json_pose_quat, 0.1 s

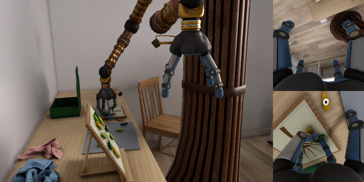R 344 -498 35, 1 -1 -100, 96 -28 2, 15, tips 0 -15 177, 116 0 177, 0 19 179, -117 0 176. L 498 343 374, 0 0 -100, 0 -100 0, 195, tips 0 110 179, 110 0 179, 0 -110 179, -110 0 179. Base. Camera 1084 836 545, -58 -78 -23, -80 60 -3
{"right": {"position": [0.344, -0.498, 0.035], "rotation": [0.007, 0.800, 0.600, 0.004], "gripper": 0.015, "thumb": [0.000, -0.015, 0.177], "index": [0.116, 0.000, 0.177], "middle": [0.000, 0.019, 0.179], "ring": [-0.117, 0.000, 0.176]}, "left": {"position": [0.498, 0.343, 0.374], "rotation": [0.001, -1.000, 0.000, -0.001], "gripper": 0.195, "thumb": [0.000, 0.110, 0.179], "index": [0.110, 0.000, 0.179], "middle": [0.000, -0.110, 0.179], "ring": [-0.110, 0.000, 0.179]}, "base": [0.000, 0.000, 0.000]}

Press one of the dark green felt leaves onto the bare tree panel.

{"right": {"position": [0.322, -0.498, 0.033], "rotation": [0.002, 0.782, 0.623, 0.000], "gripper": 0.000, "thumb": [0.000, 0.004, 0.165], "middle": [0.000, -0.016, 0.156], "ring": [-0.116, 0.000, 0.177]}}
